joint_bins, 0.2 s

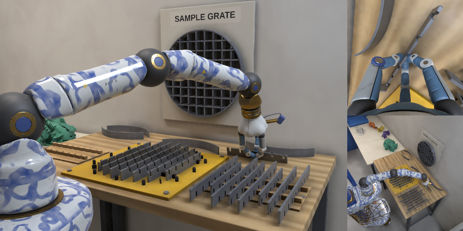R joints 17 69 -22 41 33 58 143, 728 -266 20, 33 0 -95, -95 -1 -33, 1, tips 0 -12 146, 5 3 146, -6 4 146. Torso joints 518. Base. Camera -335 -613 354, 84 52 -18, 53 -85 -2

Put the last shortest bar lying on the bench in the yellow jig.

128 128 128 128 128 128 128 22 128 129 128 128 128 128 128 128 128 128 128 128 128
